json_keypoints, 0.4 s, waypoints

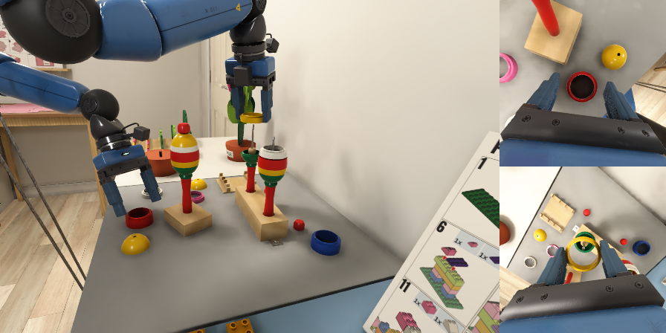R 558 65 236, 17 19 -97, 73 -68 0, 57. L 296 55 47, 28 -38 -88, -80 -59 0, 76. Base. Camera 347 -536 339, 31 89 -34, 95 -31 4
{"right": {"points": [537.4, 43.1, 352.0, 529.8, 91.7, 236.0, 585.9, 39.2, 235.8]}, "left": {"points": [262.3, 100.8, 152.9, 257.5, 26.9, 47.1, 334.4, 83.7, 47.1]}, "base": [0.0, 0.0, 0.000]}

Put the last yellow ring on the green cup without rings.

{"right": {"points": [539.0, 45.2, 313.4, 535.3, 90.9, 197.6, 584.2, 45.1, 197.4]}, "left": {"points": [261.7, 100.5, 153.8, 256.8, 26.7, 47.9, 333.8, 83.4, 48.0]}, "base": [0.0, -0.1, 0.000]}
